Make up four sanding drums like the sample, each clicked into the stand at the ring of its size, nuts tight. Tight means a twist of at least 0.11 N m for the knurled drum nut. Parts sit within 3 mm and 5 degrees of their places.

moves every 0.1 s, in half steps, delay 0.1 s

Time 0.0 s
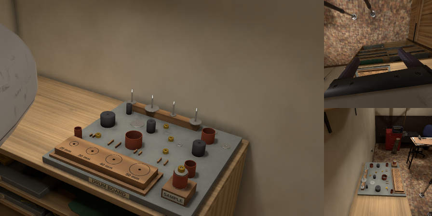C527 R406582396500600500408500538110e352550329

hold
B503502499
B511505498
B522511496
B533516494
B543522492
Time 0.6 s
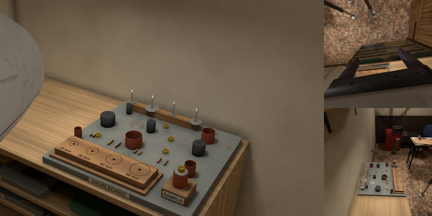C527 R407582402500600500408500539110e352550334

B550525491
B556528490
B560530489
B562531488
B561530488
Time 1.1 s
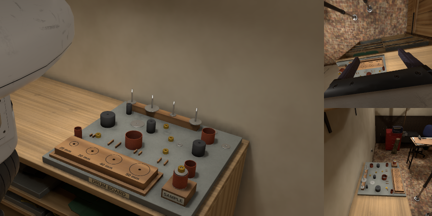C527 R410582437500600500410500543110e353550373

B558528489
B552526490
B545523492
B537519493
B527514495
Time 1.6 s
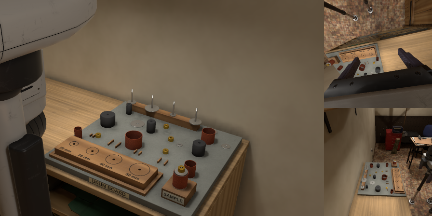C527 R414582466500600500411501546110e355550404

B516508497
hold
hold
hold
hold
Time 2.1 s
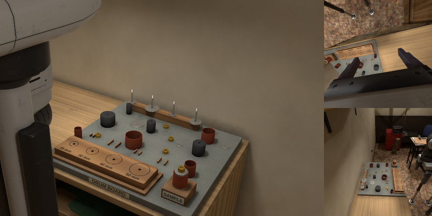C527 R415582470500600500411500546110e355550408

hold
hold
hold
R506492504
R517486510500500500460
R538492523500500500460
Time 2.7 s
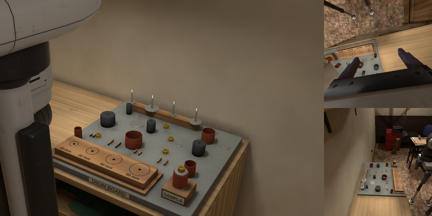C527 R416581471500600500411500546110e356548410

R558508534500500500460e519492570
R576526546500500500460e523506596
R586536550500500500460
R591540551500500500460
R590540553502500499460
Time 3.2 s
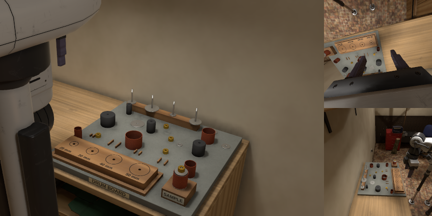C527 R433586481500600499411500546069e361548427

R590540553502500499462e550510598
R590540553e554528603
R590540553
R590540553
R590540553
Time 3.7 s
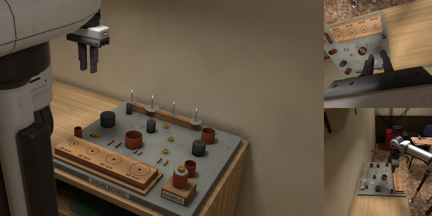C527 R458597496499600499411500546024e379550456

R590540553
R590540553501502497500
R591540555
R591540555
R590540553
